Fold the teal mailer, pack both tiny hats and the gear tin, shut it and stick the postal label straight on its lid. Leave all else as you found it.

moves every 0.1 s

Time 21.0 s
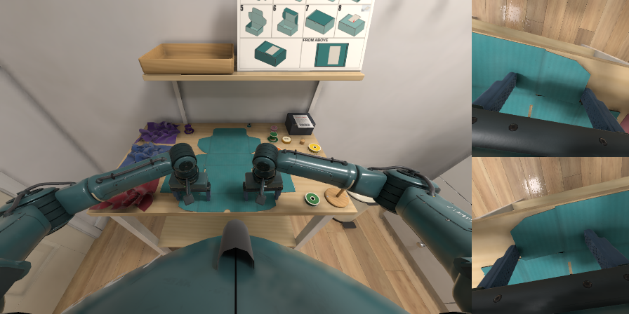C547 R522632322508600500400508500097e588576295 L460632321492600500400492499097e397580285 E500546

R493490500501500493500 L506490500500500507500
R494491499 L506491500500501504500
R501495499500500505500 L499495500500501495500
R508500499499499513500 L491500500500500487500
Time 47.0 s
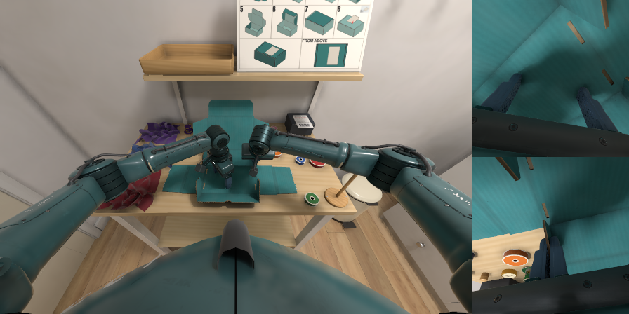C546 R519622360503589546400501505002e583567302 L484634345501600500444501583083e422575302 E500546

R494508488515500501500
R494509490509499501500
R495511492
R495512493
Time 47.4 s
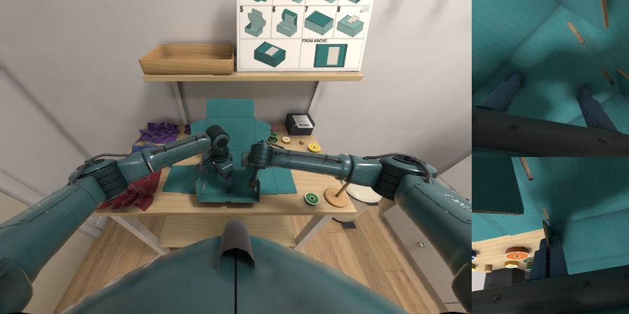C546 R519623358505581559400501507003e585570300 L484634345501600500444500583083e422575302 E500546

R495514494 L495512501
R495514496 L495505501
L495495501
L496478501
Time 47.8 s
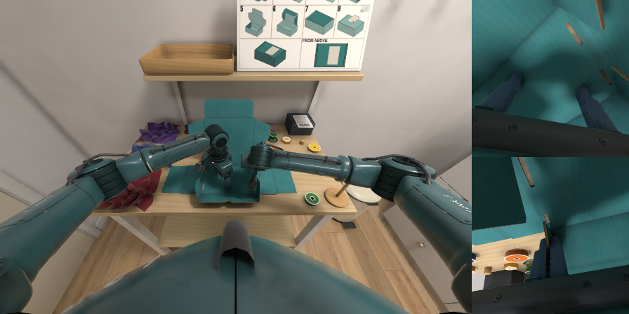C546 R518624357504581558400501506003e585571299 L483632344500600500442500581084e422574302 E500546

L500461501500500500495
L500455501500504500500
L497456501500508500495
R498510498497499501500 L486462501500511500500
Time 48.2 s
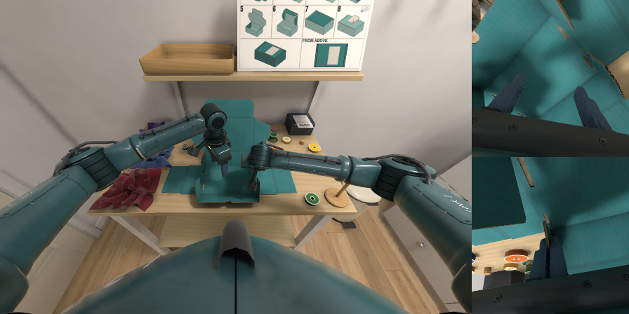C546 R518624357504581558400501506002e585571300 L482614345500600500448500586074e420568304 E500546

L475470501500512500496
L464481502499512500500e471485494
L461490503499512500500
L473497502500508500500
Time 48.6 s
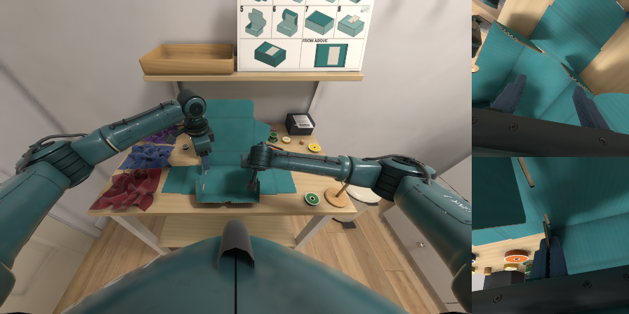C546 R518624356504581558400501506002e585571299 L468606345500600500463500593070e409562302 E500546

hold
hold
hold
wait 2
L500501502
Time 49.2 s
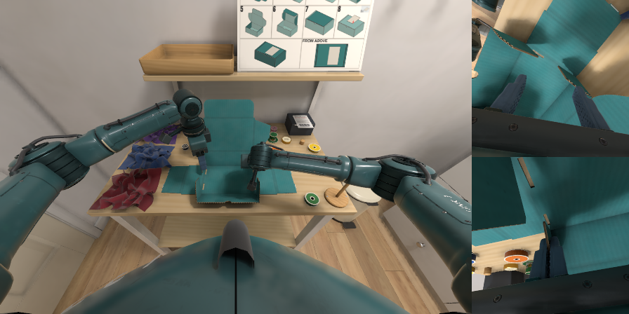C546 R518624356504581558400501506002e585571299 L467606345500600500464500593070e407562301 E500546

R498510499
L500501502
hold
hold
R499515495494500501500 L502514501497501499500
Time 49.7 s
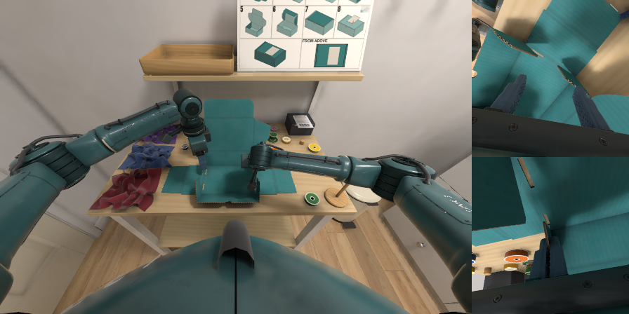C546 R518624356504582558400501506002e585571299 L467606345500600500464500593070e407562301 E500546

R500520492491500501500 L503526500494501498500
R500525490488500502500 L502529500493501498500
R500525492489499502500 L501521501495500499500
R500521495492500501500 L500516502
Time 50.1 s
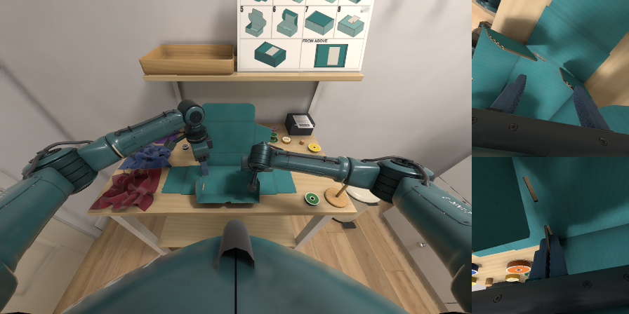C546 R518628354503587550400500507003e585572299 L468615345503600493465508593070e409566301 E500546

R500515498494500500521 L500515501
R500507500
R500496501498499500519e502493503 L499511500
R499480497502500500500 L499509500
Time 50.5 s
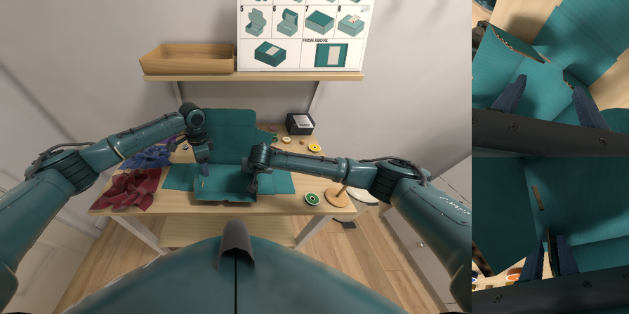C546 R518630353503589546400500506025e584572299 L468617345502600494465507593069e409566301 E500546

R500470494505500500500
R499464488504500500500
R496464482502500500474
R482474478
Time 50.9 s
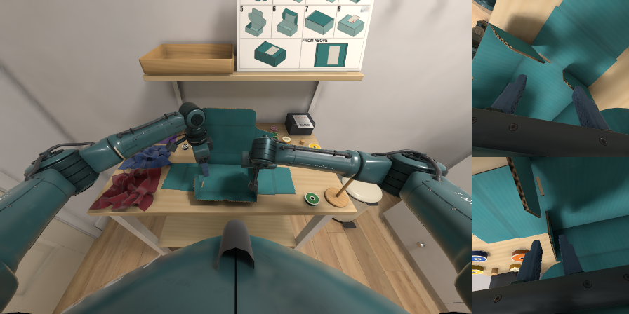C546 R518616348503586551400500506024e587567300 L468617345502600494465506593069e409566301 E500546

R467487475499499500500e476498511
R460496471499498500500e469502512
R463498467
R467501463499499500500
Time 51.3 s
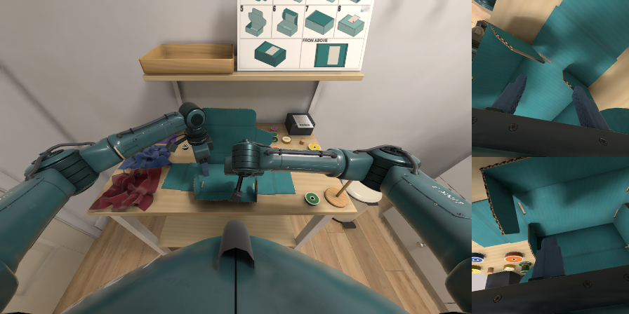C546 R504611336502586551400500505000e576568304 L468617345502600494465506593069e409566301 E500546

R468502461499498500500
R469502461
R470502461500498500500e466509501
R471507463e466509499
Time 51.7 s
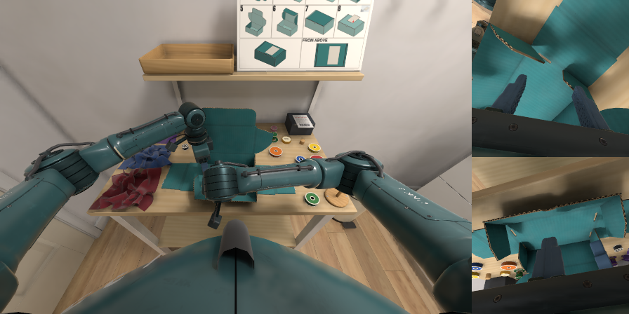C546 R491612319501586551400500502000e563572305 L468617345502600494465506593069e409566301 E500546

R473514467499498500500e469512496
R482529481e483515493
R492540496499498500500
R498533503
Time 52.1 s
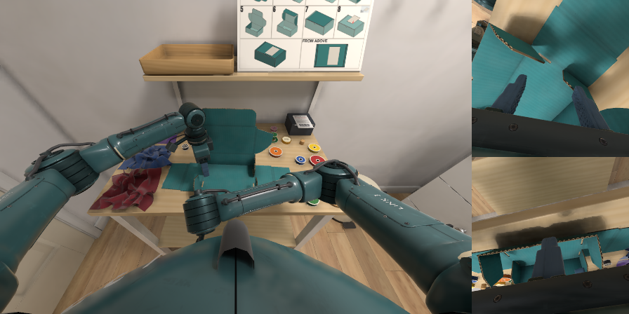C546 R483623310500587550400501500000e554578303 L468617345502600494465506593069e409567301 E500546

R500517503
R500506502
R500504502
hold
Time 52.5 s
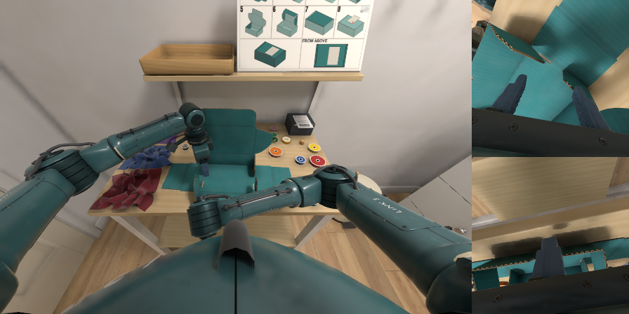C546 R483627311500587550400500499000e555580302 L468617345502600494465506593069e409567301 E500546

hold
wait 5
R500497508
R500494516
R500491519
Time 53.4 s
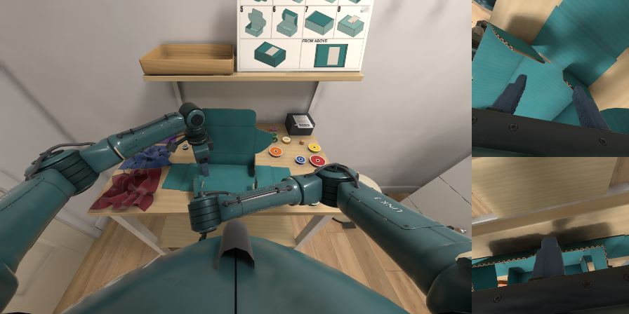C546 R483626314500587550400500499000e556579302 L468617345502600494465506593069e409567301 E500546

R500489518
R499489518
R499491519 L499509499497502499500
R500494521e502490505 L497508499494507498500
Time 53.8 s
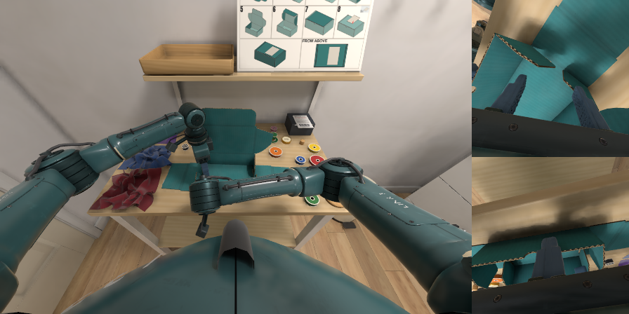C546 R483621320500587550400500499000e556576304 L468617346502600494466506594069e409567301 E500546

R500497520 L495507498492513498500
R500499514 L494507498492517499500
L493508498494518500500
L494509498497517500500
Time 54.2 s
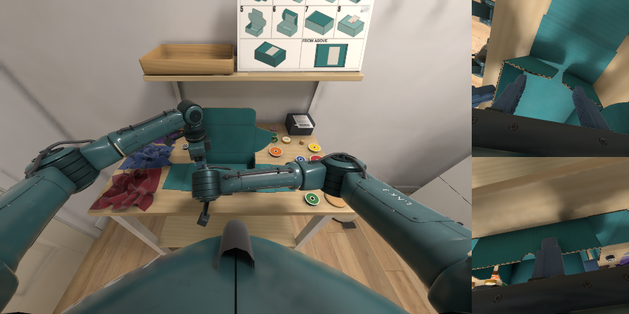C546 R483620326500587550400500499000e557573305 L466616346502599488486512598069e410565302 E500546

L494510498501515500500
L496512498507509501500
L498512498510504501500
L499511497507501501500
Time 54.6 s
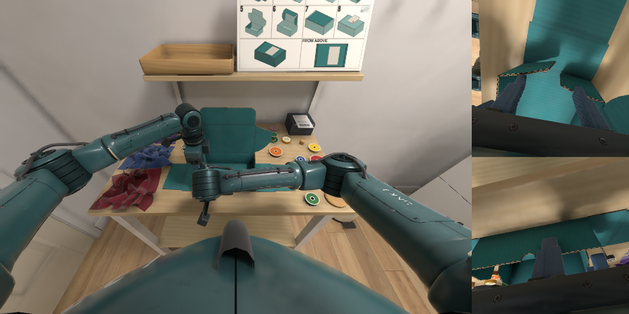C546 R483620326500587550400500499000e557573305 L465617345500600499499501600070e406566299 E500546

R500500500
R500497495
R502491490
R510480489497500500500
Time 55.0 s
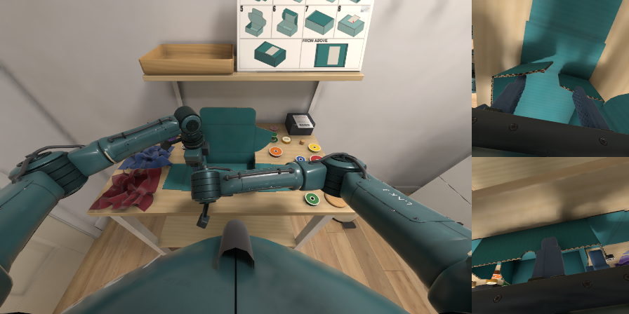C547 R483619323500587550400500499000e557573305 L465618345500600503499497600070e405566299 E500546

R523471492493500501500
R539477498491500501500
R551489503490500500540e552490495
R556498506490500500540e558491489
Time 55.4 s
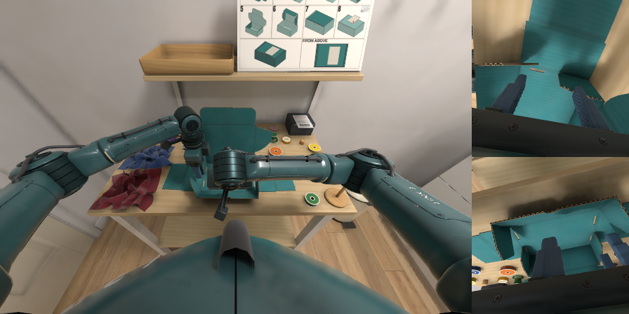C547 R497610322499592540400499499000e572570304 L465618345500600503499497600070e405566299 E500546

R557500507491500500540e559490484
R557500506491500500540e556491479
R557499506490500500540
R557499506490500501540
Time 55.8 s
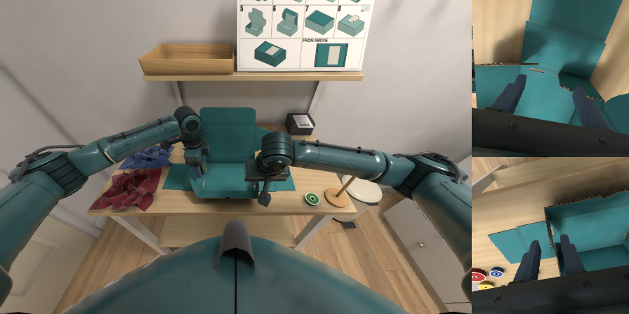C547 R521609324497596528400498499034e595566296 L465618345500600503499497600070e405566299 E500546

R557501508490500501535
R554506513491500500500
R548512521491500500500
R535521530491500500500
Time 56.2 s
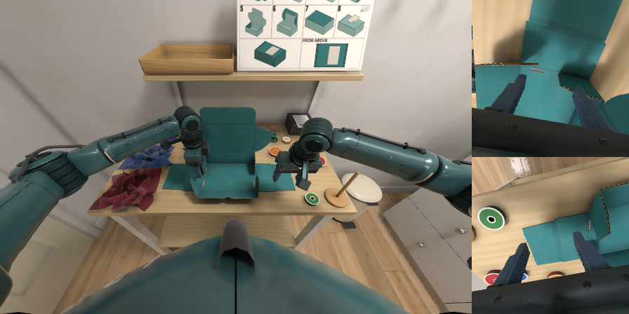C546 R543611329496599515400496499069e610562285 L465618345500600503499497600070e405566299 E500546

R523529538491500500500
R514534542491499500500
R510533541491499500500
R505521526
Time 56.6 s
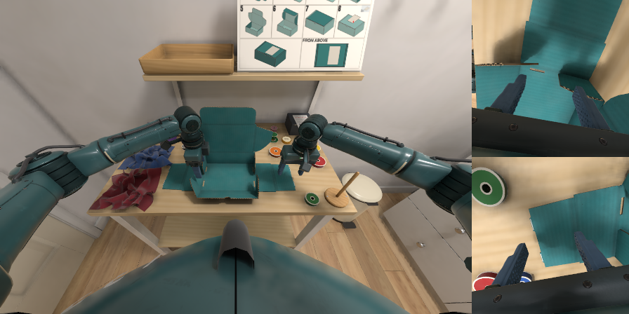C547 R551623345494600501400494499069e604565289 L465618345500600503499497600070e405566299 E500546

R501508510
hold
hold
R499501501
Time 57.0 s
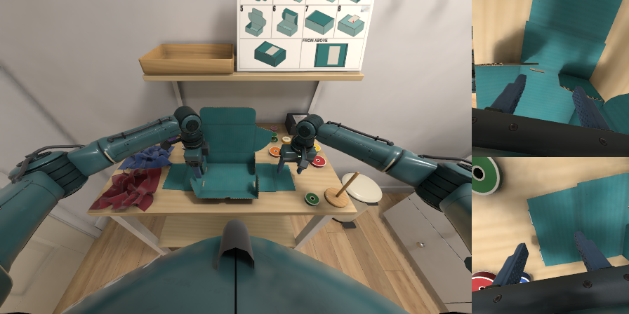C547 R551625347495600500400495499069e602566291 L465618345500600503499497600070e405566299 E500546

R498498499500501500460
R496485487503501500460
R492471474506500499460e519486489
R487465466508500499460e519486488
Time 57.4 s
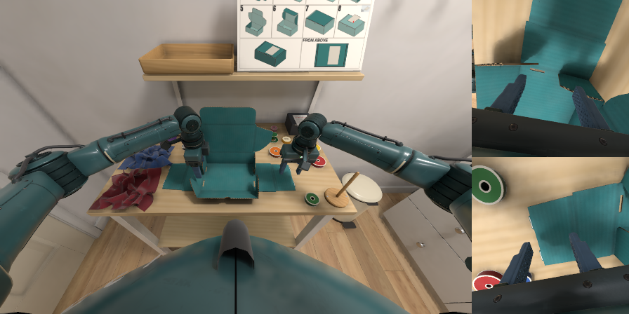C547 R549619342495600505400495499051e606564288 L465618345500600503499497600070e405566299 E500546

R481468466508501500460e512490492
R470478470507501500460
R459487476507501499467
R452496480507500499500
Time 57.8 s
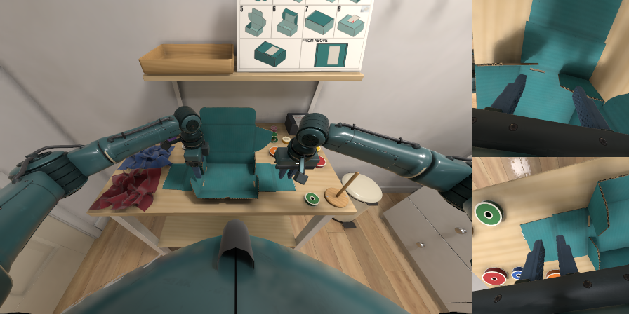C546 R538609329497599516400497500015e606562289 L464618345500600503499497600070e405566299 E500546

R450500483508500500500
R449503485508500500500
R448503485508501500500
R448502485508501499500e453510522
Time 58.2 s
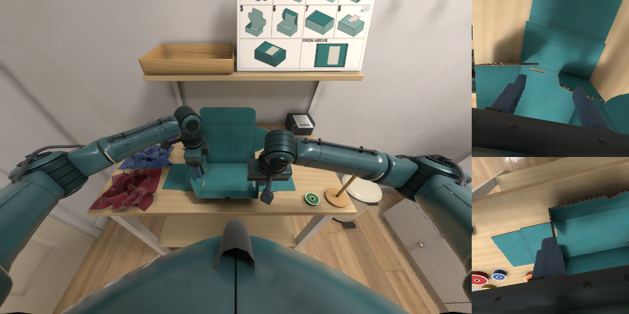C547 R517610323498596527400498500000e591567298 L465618345500600503499497600070e405566299 E500546

R449502485508500499500e450507520 L500507497497499500496
R449502486508500500500e448506516 L501507498495495500500
R449504486508500500500e446507512 L503506499493489500493
R450507486508500500500e445508507 L504506500492485499500
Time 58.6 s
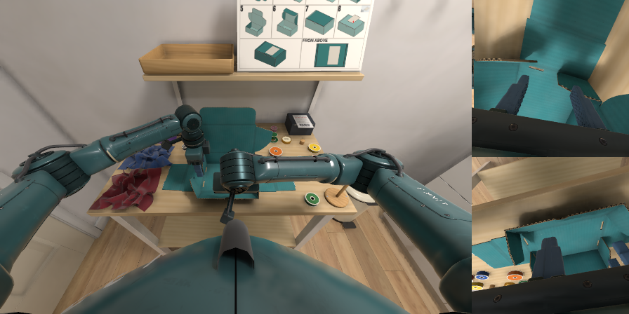C547 R496611317499592538400499501000e569570305 L465617346500600500492500600062e406566299 E500546

R454514488508500499500e449509502 L504506500492484499496
R468528495508501500500e466513496 L503506502492484499500
R483539502507501500500e483515493 L503507501493485499500
R494532504504500500500 L501508501495490499500
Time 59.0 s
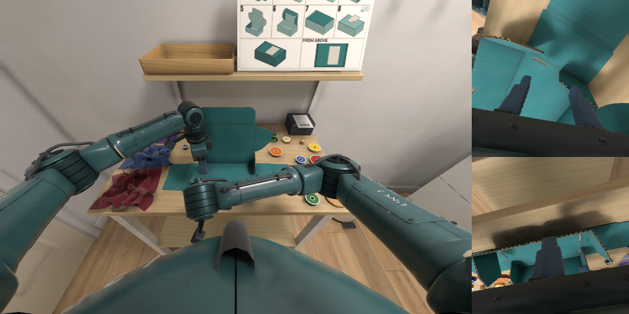C546 R482621314501587549400500502000e554575304 L467617347503600493471508595057e410566301 E500546

R499517503
R500507502
R501504503
R500500509
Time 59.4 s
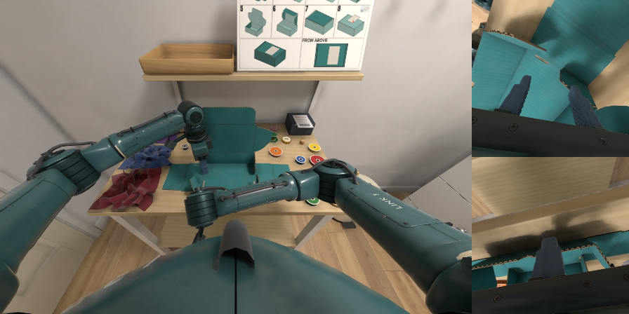C546 R481626315501587550400500502000e554577303 L468617347504600492468509594057e410567301 E500546

R500496515500500500500
R500492518
R501491518
R501491518
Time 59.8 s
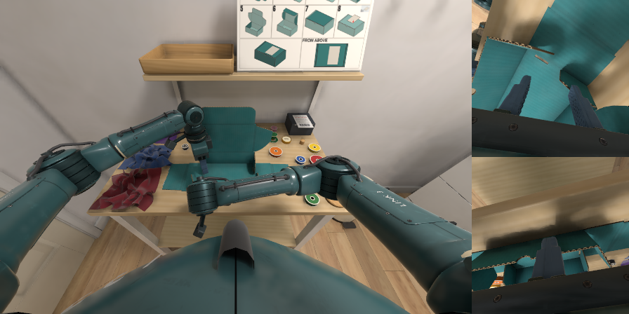C546 R482623321501587550400500502000e555575304 L468617347504600492468508594057e410567301 E500546

R500492519
R500495520
R500497519
R500499513
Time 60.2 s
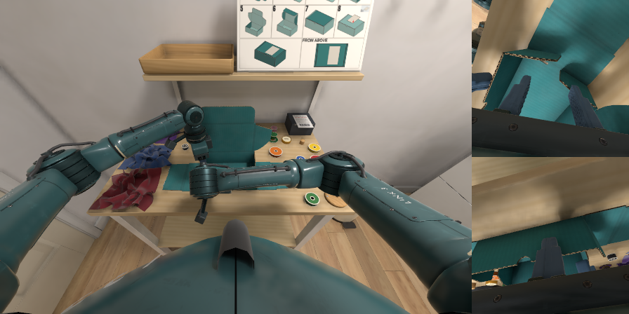C546 R482620328501587549400500502000e556572305 L468617347504600493467508594057e410567301 E500546

hold
hold
hold
L496507498493507500500
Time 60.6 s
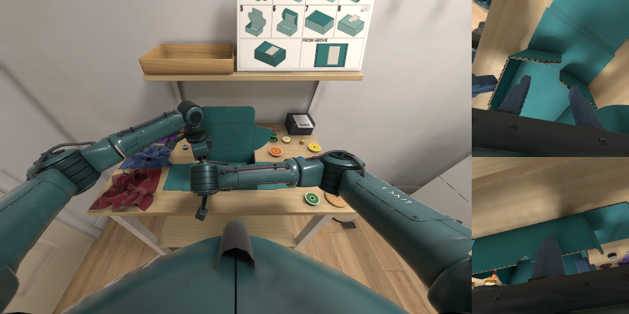C546 R482620329501587550400500502000e556572306 L468617347504600492468509594057e410567301 E500546

L494506498489514499500
L493506498490517499500
L493507498493517499500
R500501502 L494508498496516500500
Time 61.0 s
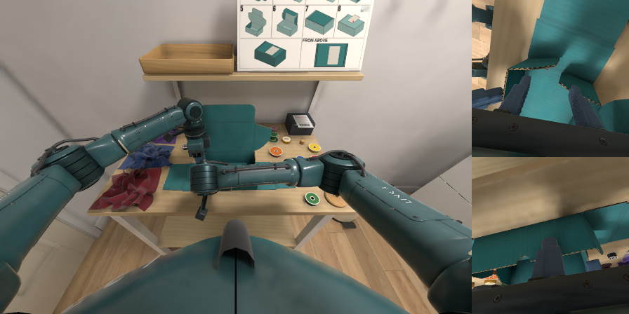C546 R482620329501587550400500502000e556572306 L465616347503598483491518598057e412565303 E500546

L495509498497515501500
L495509498498513501500e501498501
L496509498499512501500e499498500
L496509498499511501500
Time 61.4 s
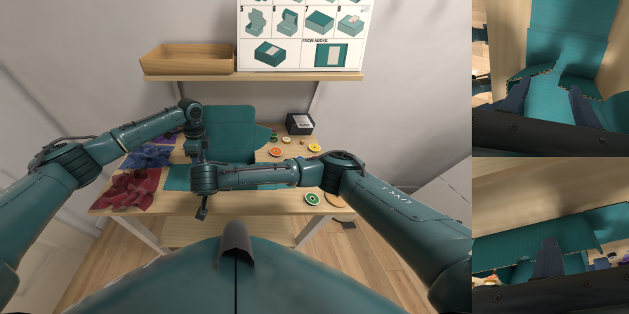C546 R482620329501587550400500502000e556572306 L464616347499599484508516598057e412564303 E500546

L497509498500511501500
L498510498503507500500
L499511498506503499500
L499511498507501499500
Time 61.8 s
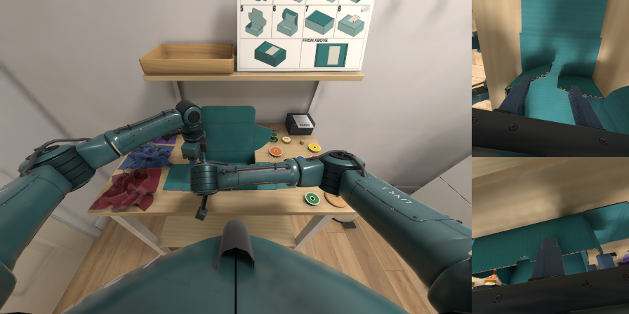C546 R482620329501587550400500502000e556572306 L463617347499600493515507599057e409564302 E500546

L499511499506501499500
L500510499503501499500
R500500499
R500497493
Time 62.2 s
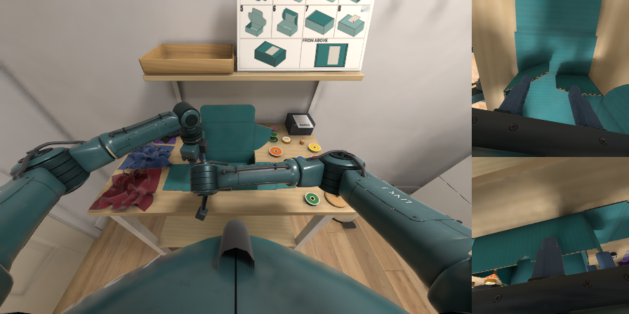C546 R482620329501587550400500502000e556572305 L463617347500600498516502599057e406564300 E500546

R501492488e500496502 L499511497499500501500
R510480488496500500500e509490504
R523471491493500500500
R539477497491500501500
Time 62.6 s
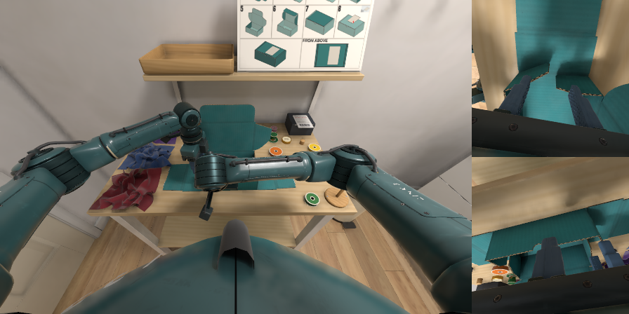C546 R488611324500589545400499501000e560569307 L463617347500600498516502599057e406564300 E500546

R550490502490500501540
R557498505490500501540
R558500506490500500540e558492484
R557500506491500500540e556489481
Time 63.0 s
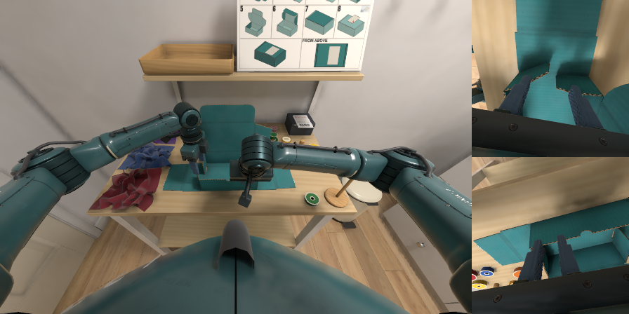C546 R511609326498595532400498501026e583567302 L463617347500600498516502599057e406565300 E500546

R557499506491500500540
R557499505490500501539
R556500506490500501500
R554505512490500500500
